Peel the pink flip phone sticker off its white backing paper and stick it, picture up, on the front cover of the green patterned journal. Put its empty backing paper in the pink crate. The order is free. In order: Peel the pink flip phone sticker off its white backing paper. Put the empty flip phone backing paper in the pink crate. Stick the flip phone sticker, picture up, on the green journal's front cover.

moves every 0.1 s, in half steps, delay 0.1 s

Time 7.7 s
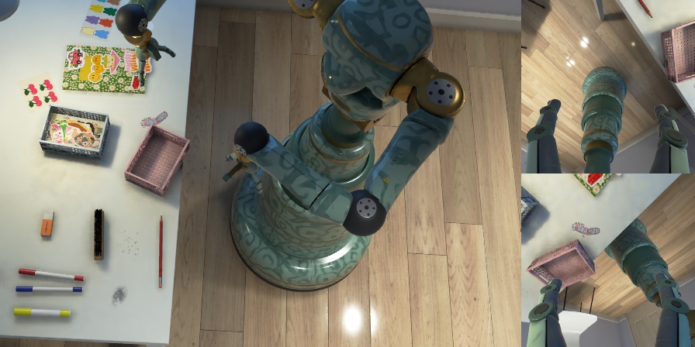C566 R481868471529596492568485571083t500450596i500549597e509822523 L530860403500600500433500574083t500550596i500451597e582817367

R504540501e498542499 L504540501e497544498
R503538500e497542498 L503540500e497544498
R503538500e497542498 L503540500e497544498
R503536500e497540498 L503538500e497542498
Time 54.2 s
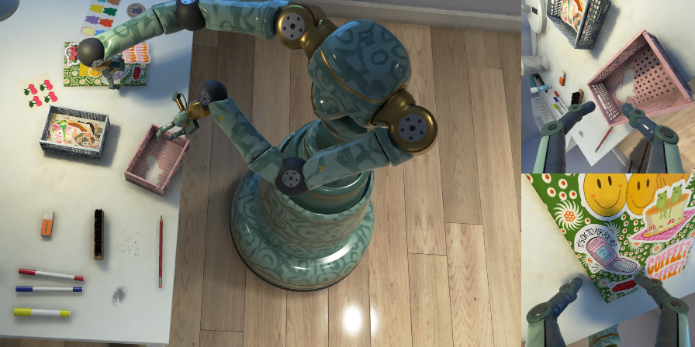C566 R456911491528594519523475594049t500470597i500530597e502859507 L490886439442578476572563530024t500518596i500483596e558863403

R500496507495532516500 L534468511
R501498506495532516500 L521482506
R501498506498532516500
R501496506498532516500
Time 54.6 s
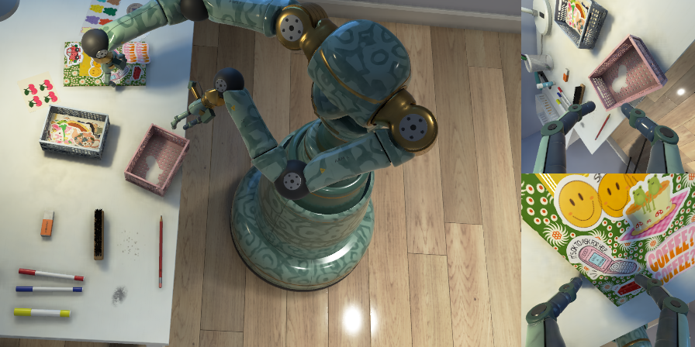C566 R456911492522597510545481587049t500470597i500530597e504858512 L496880441442578476572563530024t500518596i500483596e558862402

R501496506496534515500
R501496506496534515500 L503498500
R501496506497532518500
R499496504497532518500
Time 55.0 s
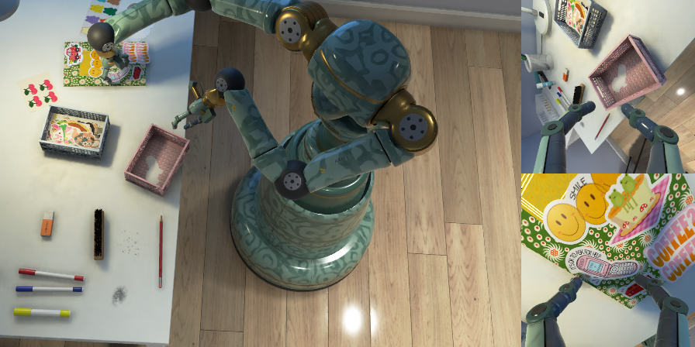C566 R455911493511599503569490571049t500470597i500530597e507855519 L496880441442578476572563530024t500518596i500483596e558862402

R499498504496530515500
R502500504497522510500
R503502502498514506500
R503506502499508504500
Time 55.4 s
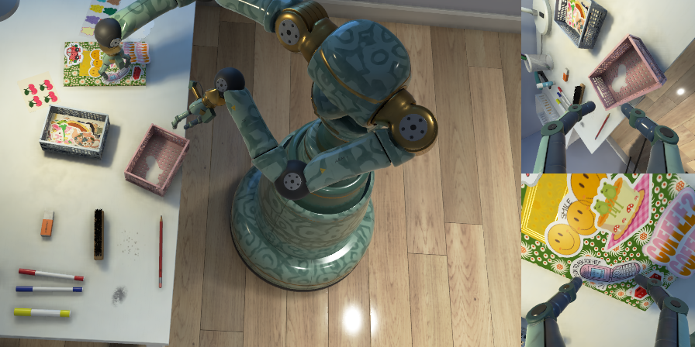C566 R454911494501600500582499557049t500470597i500530597e509853522 L496880441442578476572563530024t500518596i500483596e558862402

R503508502
R503508500
R503508500
R503506500
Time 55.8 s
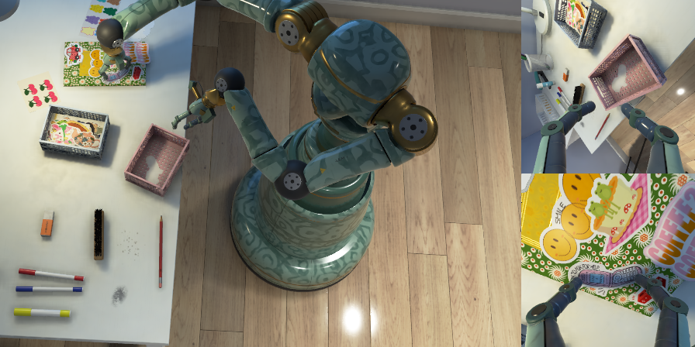C566 R454913494500600500584500555049t500470597i500530597e509853522 L496880441442578476572563530024t500518596i500483596e558862402

R504506501
hold
hold
R503506500501500498500i500500501
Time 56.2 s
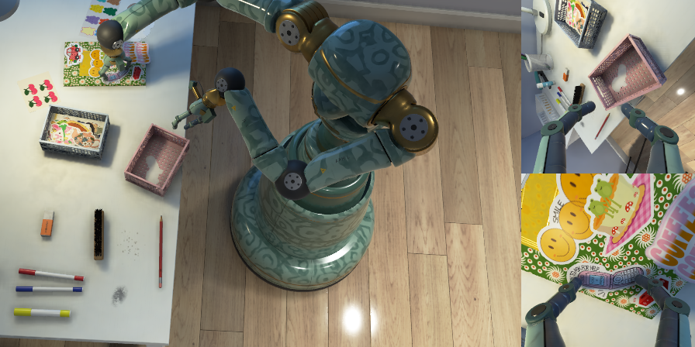C566 R454914494500600500584500555049t500470596i500529596e509854522 L496880441442578476572563530024t500518596i500483596e558862402

R503506500502500497500
hold
hold
R504508501500500500500
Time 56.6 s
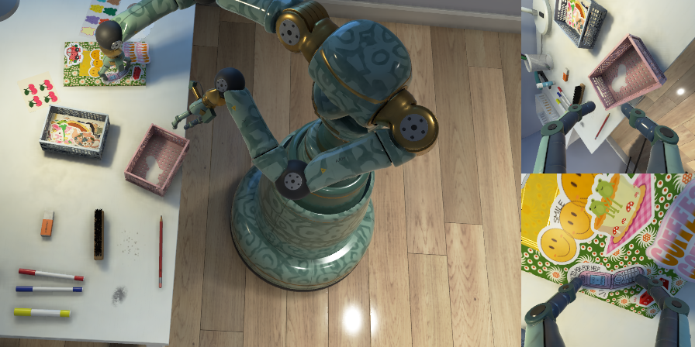C566 R454914494501600501584499555049t500470596i500530597e508855521 L496880441442578476572563530024t500518596i500483596e558862402

R504510501499500502500
Ri500499501
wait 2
R504504501
R506498502
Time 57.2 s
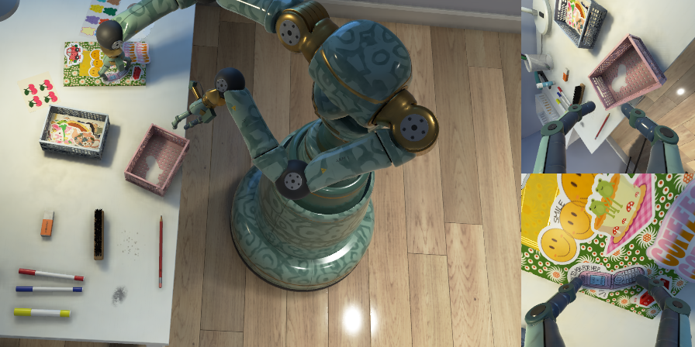C566 R454914494500600500584500555049t500470596i500530596e509854521 L496880441442578476572563530024t500518596i500483596e558862402

R508490503501500498500i500499502
R512484504504500495500
R521486508507500490500i500499500
R529490512509498484500i500500499
